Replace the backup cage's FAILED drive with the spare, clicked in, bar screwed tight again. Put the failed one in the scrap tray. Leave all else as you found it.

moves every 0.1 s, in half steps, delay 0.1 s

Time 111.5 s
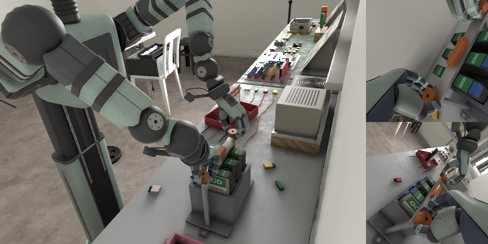C530 R499615381500600500561500579022t512522604i518555605m503556605r489551603e434517361 L523615426500600501440499580020t514476604i518443605m503443605r490446602e504515496

R501498506498604500500t503507499i500497500e484474504 L500498502498608502500t500484495i499511497m501507498
R500498504498606500500 L500498502498610500500t500486496i500509498m501506498
R498498504500602500500 L500498500498602500500t500488496i499507498
R498498504500598500500t502507498m500498499 L500498500498596500500t499490498i499506499m500505499
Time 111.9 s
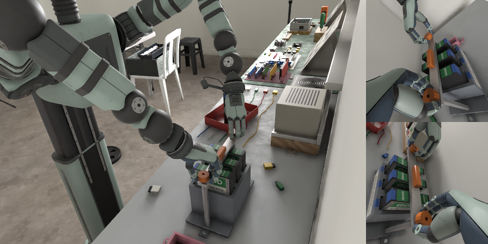C530 R499615381500600500599500512023t512521604i518556606m503557605r489551603e434511365 L523615426500600501516499599021t513477604i518443605m503443605r490448602e507520497

R500498502500594500500t502505499i499497499 L500498502498596500500m500504499
R500498502498594500500t502503499m501498499 L500498502498594500500
R500498502498598502500t502504499m501497499 L500500500500598500500t499490497
R500498502498604502500t501507499i500495499 L500500500500604500500t498493498i500505499m500504499
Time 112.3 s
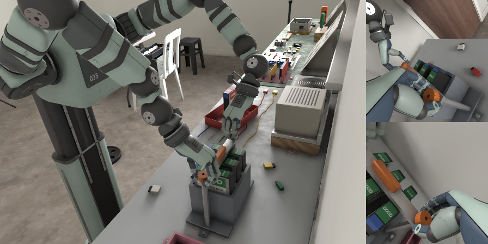C530 R499615381500600500582500443023t513521604i517557605m503557605r489551603e446510382 L523615427500600500578501563022t513477604i518442605m503443606r490448602e507528484

R500498500498590500500t501503500i500498500m500498500 L498500500500588500500t499497499i500503499m500502499
R498498502498562498500t500501500i500501500m499500500 L498500500500558498500t500501500i500501500m500501500
R498498502498514500500t500499500m499501500r500501500 L498500500502510498500i500499500m501500500r500499500
R496500502500462500500e487494473 L496500500502460500500t500501500m500499500
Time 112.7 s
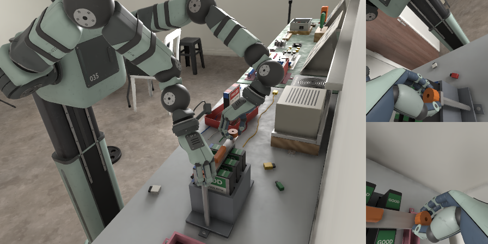C530 R500615381500600500541500409025t513521605i518557606m503558606r489551603e452514392 L523615426500600500599500513024t513478604i518441605m503442606r490448602e505534474

R496498502500428500500t500499500i500501500m500501500r500502500 L496498500500426500500t500501500i500499500r500498500
R496500504502410500500t500498500i500502500m500502500r500503500 L496498500500410500500t500502500i500498500m500498500r500497500
R496500504502404500500t500495500i500506500m500505500r500506500 L496498498500404500500t500506500i500495500m500495500r500494500
R494498503502404500500t500496500i500505500m501505500r500508500 L496498498500404500500r500491500e506470570
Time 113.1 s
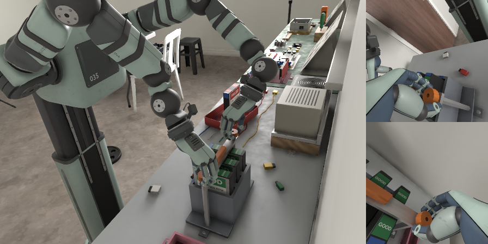C530 R500615382500600500583501444028t513519605i517559606m502560606r489553603e442509377 L523615427500600500576500565027t513480604i518439606m503440606r490446602e507525488

R496498500502404500500i500503500m501503500r500510500 L496498500502404500500i500497499m500497499r500492500
R496498500502402498500 L498498500502402500500i499500500
R496498498502398498500 L500498500500398498500i500501500
R496500498502394500500 L500498500500396498500e494480517
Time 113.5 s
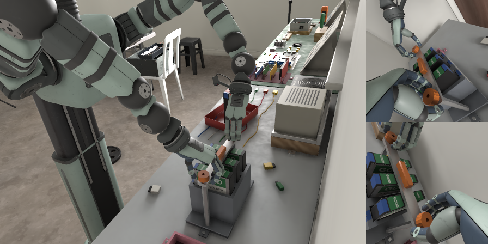C530 R499615382500600500599500514035t513516605i517563606m503564606r489563603e432512362 L523615427499600501512499599036t513485604i518436605m503437605r490437602e506519499

R496500500502390500500 L500498500500394498500
R498500498502396498500 L500498500500398500500
R498500498500402498500r500499500 L500498500500404500500
R496500498500406500500 L500498500502406500500
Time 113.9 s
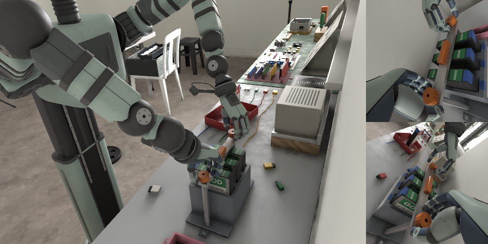C530 R499615381500600500558500581035t513516605i517563606m503564606r489564603e437519361 L523615427499600500438499579035t513485604i518437605m503436605r490437602e503514492

R496498500502406500500 L498500500502406498500
R496498500502404500500t500504500i500496500m500496500r500496500 L498500500502402498500t500497500i500503500m500503500r500503500
R496500500500400500500t500505500i500494500m500494500r500494500 L500500500502396500500t500495500i500505500m500504500r500505500e465530401
R496500500500408500500t500505500i500494500r500494500 L500498500500406500500i500505500m500504500r500505500
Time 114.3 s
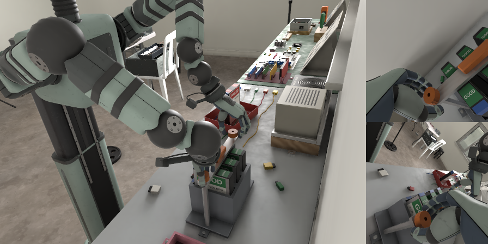C530 R499615381501600500498500600034t513516605i517563606m503563606r489563603e445527366 L523615426500600500404500527035t513485604i518437605m503437605r490437602e497514475

R498498502500436500500t500505500i500495500m500495500 L498500502500432498500t499496500i500505500m500504500r500505500
R498496502500466500500t500508498i500495499m500497499 L498500502500462498500t499501500i500501500m500502500
R496498502498486500500t501518495i500489497m500495498r500495500 Lt501491498i500505499r500504500
Rt501523492i500486495m500494497 Lt502479494i499511497m500504499
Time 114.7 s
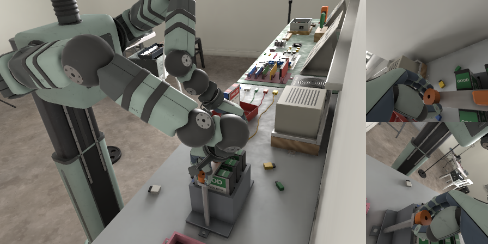C530 R499615381500600501448500586023t513521604i517557606m503557606r489557603e452535373 L523614426501600499403500474026t512481604i518442605m503442605r490443602e492519462

Rt501519494i500489497 Lt502481495i499510497m500503499
Ri499489497m501494498r500497499 Lt501484496
R496496504500514500500t501516495i499490497 L500498504500514500500t502482494i500511496m500503498
R496496504500544500500t501514496i499491498m501495499 L498498504500542502500t502481493i500512496
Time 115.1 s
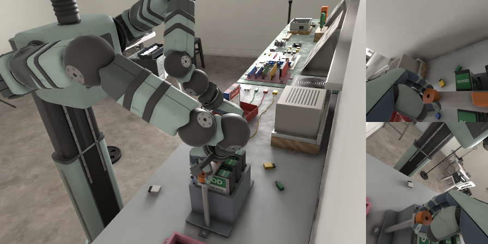C530 R499615381500600500449500586021t513522604i518556605m503557605r489552602e451534372 L523615426500600500403500476022t512478604i517443605m503443605r490446602e492519463

R497496506500572500500t502512497i499492498 L498500504500570502500t502477492i499515495m501506498r500502500
R499496506500590500500t502511497i499493498m500496499 L498498504500592500500t502476491i499516495
R499496508500598502500t502508498i500495498m500497499e449456459 L498498504498600500500t503475491i499517495m501507499
R499496508498598502500t501507499i500496499e448458464 L498498504498598500500t502477492i499516495
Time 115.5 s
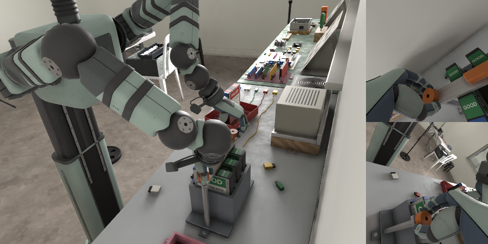C530 R499615381500600500504500600022t513522604i517556605m504557605r489551602e442524364 L523615426500600501405499531021t512477604i518443605m504443604r490447602e498513479

R499496506498596500500t501506499i500497499 L498498504498598500500t502480493i499513496m500506498
R501496506498598500500t502509498 L498498502498600500500t502483495i499511497m500505499
R501496506500600500500i500496499 L498498502496604500500t501488497i499509498m500503499e528530573
R500498504500604500500 L498498502496608500500t501490497i499508498
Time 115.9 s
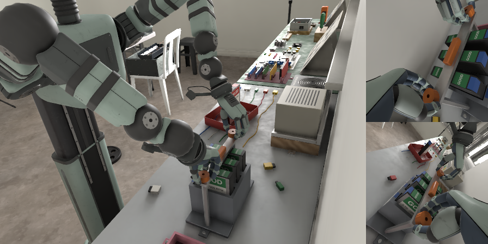C530 R499615381499600500565501576023t512520605i518556605m503557605r489551602e434518360 L523615426500600501443499582021t512477604i518444605m503443605r490448602e503514494

R500498504498606500500 L500498502498608500500t501491498i499507498m500502499
R500496504498602500500t503510498 L500498502498604500500t501492499i500506499
R500498504498598500500i499495499m500496499 L498498502498600500500t501491498i500508498
R500498504498594500500 L498500502498596500500t501487497i500509498
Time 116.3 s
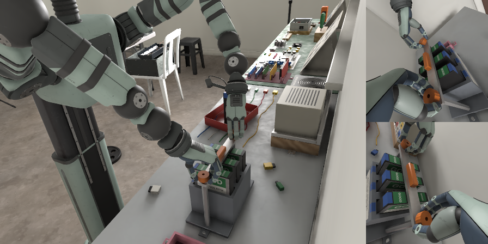C530 R499615381499600500600501499023t512522604i518556605m503558605r489551602e435510367 L523615426500600500529500596022t513478604i518443605m503443605r490448602e507521495

R500498502498594500500 L498500500500594500500t500488497
R500498502498598500500t502508498e564510585 L498500500500596500500m500503499r500502500
R502498502498604500500 L498500500500602500500
R500498500498598500500t501504499i500496499m500498499 L498500500500596500500t500493499i499506499m500502500r500501500
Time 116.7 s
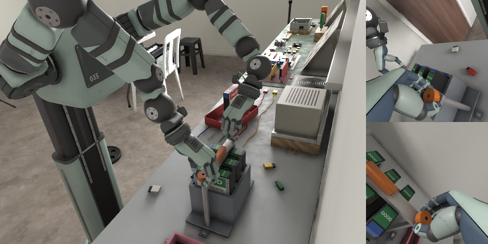C530 R499615381500600501574500432023t514522604i518557606m503558606r489551602e448511385 L523615426500600500586500551022t513478604i518443606m503443605r490449602e506530480

R500498502498570500500t500501500i500499500m500499500 L498500500500568500500t500499500i500501500m500501500r500499500
R498498502498528500500t499500500i500501500m500501500r500501500 L498500500500526500500t500501500i500500499m500499500r500498500
R498498502500476500500t500500499m500501500 L496500500502474500500t500501500i500500499r500497500
R496498504502436500500t501500500i500502500m500502500r500502500 L496500500502434498500t500502500i500500499m500499500
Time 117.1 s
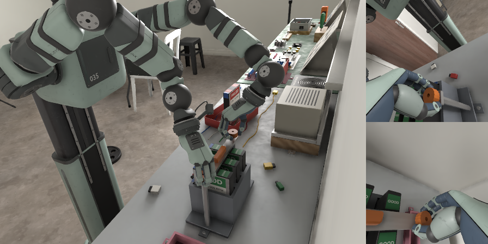C530 R500615381500600500544500410025t513520605i518558606m503558606r489551602e451513390 L523615426500600500599500517024t513479604i518441606m503442605r490448602e505533476

R496498504502414500500t500499500i500502500r500502500 L496498500500414498500i500499500m500499500r500498500
R494500503500404500500t500496500i500505500m500505500r500505500 L496498500500404500500t500504500i500496501m500496500r500495500e513464575
R494500501500404500500t500495500i500505500m500506500r500509500 L496498498500404500500t500505500i499494500m500495500r500492500
R496498500502406500500t499496500m500504500r500510500 L496498500500406500500i499496500m500496500r500491500
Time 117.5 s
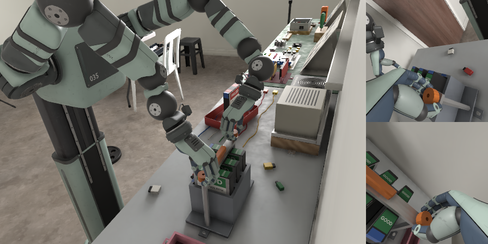C530 R499615382500600500585500448028t513519604i518560606m503561606r489554602e443509379 L523615426500600500574500568027t513480604i518440605m503441605r490445602e507526487

R496498500502402500500m500501499 L498496500500404500500i499499500
R496498500502398500500 L498498500500400500500
R496500500502394498500i500499500m500499500 L498498500500394500500i500501500m501500500e495482523
R498500500502392498500 L500498500502392498500
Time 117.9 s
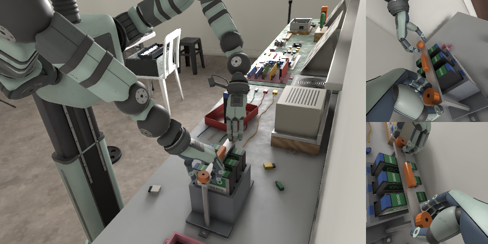C530 R499615382499600500598501519036t513516604i518564606m503564605r489563602e432512363 L523615426499600500508500600035t513484604i517436606m503437605r490437602e506519499

R498500498502394498500 L500498500502398498500
R496500498500402500500 L500500500500404500500e483486442
R496500498500406500500 L500500500500404500500
R496498500502406500500 L500500500500406498500
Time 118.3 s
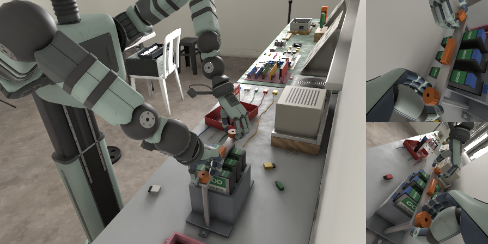C530 R499615381500600500556500583035t513515604i518563606m503564606r489564602e436519361 L523615426499600500436499576035t513485604i517437605m504437605r490436602e503515493

R496498500502404500500t500502500i500496500m500497500r500498500 L500498500502404498500t500498500i500503500m500502500r500502500
R496500500500400500500t500505500i500494500m500494500r500495500 L500498500502398500500t500495500i500505500m500505500r500505500
R496500500500402500500i500494500 L500498500502398500500i500505500r500505500
R498498500500426500500t500505500m500495500r500495500 L498500500500424498500t500495500i500505500m500505500r500505500
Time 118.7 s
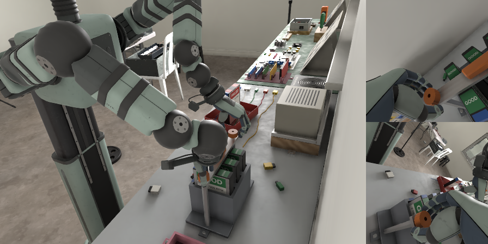C530 R499615381501600500475500597029t513518604i518559606m503560606r489561602e449532370 L523615426500600500400500504029t513482604i517440605m504440605r490439602e494517467

R498498502500456500500t500502500m500499500r500496500 L496500502500454498500t500501500i500501500m500501500r500504500
R496498504498480500500t501511498i500492498m500496499r500494500 L498500504500478500500t501488497i500507498m500502499r500505500
Rt501519494i500487496m501494497r500494500 L498500502t503474491i500514495m500506498
Lt503474491i499514495
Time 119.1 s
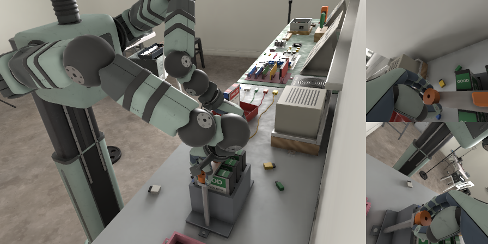C530 R499615381500600500448500585023t513521605i518556606m503557605r489555602e452535373 L523615426500600500404500474024t512479604i518443605m504443605r490445602e492519462

Rt501516495i499490497m500495498r500496500 Lt502477492i499514496m500506498
R496496502500508500500t501513497i499491498m500495499 L498498504500508500500t502479493r500502500e509504507
R496496504500534502500t501512497i499492498 L498498504500534500500t502480493i500513496
R499496506500564502500t501511497m500496499 L498498504500564500500t501483495i500512497
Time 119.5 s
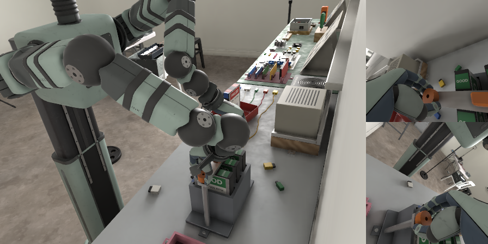C530 R499615381500600500453500588022t512521604i518555605m503557605r489550602e451533371 L523615426500600500402500480021t513478604i517444605m503443605r490447602e493518465

R499496506498586500500t501509498i499493498 L498498504500586500500t501484495i500510497m500504499
R497496506498598500500t501506499i500495499m500498499e447452458 L498498504498598502500t501485496
R499496506500598500500t501505499i500496499 L498498504498598502500t501487497i499509498
R501496506498594500500 L498498504498596500500t501489497i499507498m500503499
